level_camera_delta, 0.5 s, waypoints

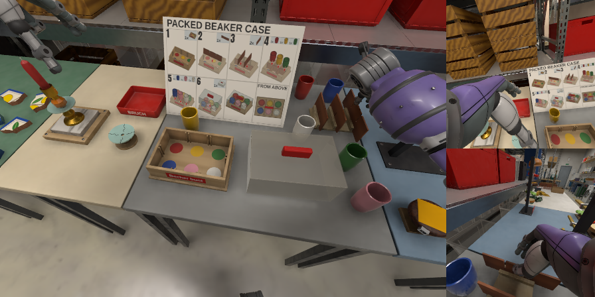R 446 403 474, 6 88 46, 99 0 -13, 20, tips 15 30 125, 24 64 126, 6 65 125, -10 40 66. L -265 157 331, 38 92 10, 11 6 -99, 96, tips 15 12 123, 23 -106 124, 6 -106 125, -10 -40 66. Base. Head -10 54. Camera 498, 0 81 59, 100 0 0

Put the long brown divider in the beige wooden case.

R500525500500500500498t500502500i500498500m500499500r500500500 L500500500t500500500i499500500m500500500r500500500 B500500500
